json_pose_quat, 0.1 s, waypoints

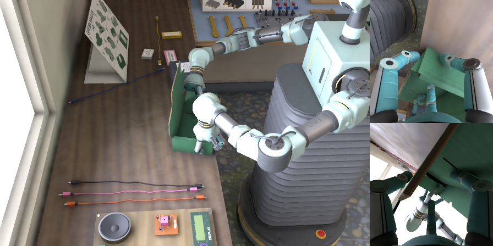R 560 -57 853, 21 85 -49, -98 19 -10, 80, tips 0 -48 147, 41 24 147, -41 24 147. L 509 138 834, -9 -15 -98, 66 73 -17, 52, tips 0 28 147, 29 -17 147, -35 -21 147. Base. Camera 692 1113 1892, -7 -72 -69, -100 7 3
{"right": {"position": [0.560, -0.057, 0.853], "rotation": [0.416, -0.567, 0.650, 0.289], "gripper": 0.080, "thumb": [0.000, -0.048, 0.147], "index": [0.041, 0.024, 0.147], "middle": [-0.041, 0.024, 0.147]}, "left": {"position": [0.509, 0.138, 0.834], "rotation": [0.014, -0.359, -0.929, 0.087], "gripper": 0.052, "thumb": [0.000, 0.028, 0.147], "index": [0.029, -0.017, 0.147], "middle": [-0.035, -0.021, 0.147]}, "base": [0.000, 0.000, 0.000]}

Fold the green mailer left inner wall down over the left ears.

{"right": {"position": [0.556, -0.056, 0.839], "rotation": [0.417, -0.568, 0.647, 0.293], "gripper": 0.102, "thumb": [0.000, -0.046, 0.146], "index": [0.075, 0.038, 0.141], "middle": [-0.042, 0.024, 0.147]}, "left": {"position": [0.504, 0.140, 0.830], "rotation": [-0.020, -0.325, -0.945, 0.021], "gripper": 0.004, "thumb": [0.000, 0.008, 0.138], "index": [0.002, -0.001, 0.134], "middle": [-0.008, -0.005, 0.136]}}
